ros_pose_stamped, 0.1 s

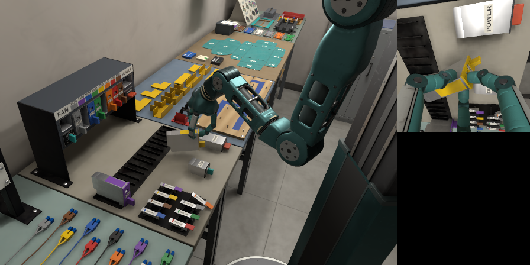R 326 -273 98, 14 1 -99, -49 87 -6, 21, tips 0 -21 152, 13 7 150, -17 10 151. Base. Camera 395 551 684, -8 -81 -58, -100 4 7
pose: {position: {x: 0.3262, y: -0.2734, z: 0.0978}, orientation: {x: -0.255, y: 0.964, z: -0.014, w: 0.069}}
gripper: {position: 0.0206}
thumb: {thumb_x: 0.0000, thumb_y: -0.0213, thumb_z: 0.1519}
index: {index_x: 0.0126, index_y: 0.0073, index_z: 0.1503}
middle: {middle_x: -0.0173, middle_y: 0.0100, middle_z: 0.1514}
base: {forward: 0.0000, left: 0.0000, turn_left: 0.000}

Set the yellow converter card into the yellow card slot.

pose: {position: {x: 0.3582, y: -0.2666, z: 0.1335}, orientation: {x: -0.214, y: 0.974, z: -0.020, w: 0.073}}
gripper: {position: 0.0055}
thumb: {thumb_x: 0.0000, thumb_y: -0.0008, thumb_z: 0.1414}
index: {index_x: -0.0078, index_y: -0.0047, index_z: 0.1368}
middle: {middle_x: 0.0077, middle_y: -0.0045, middle_z: 0.1355}
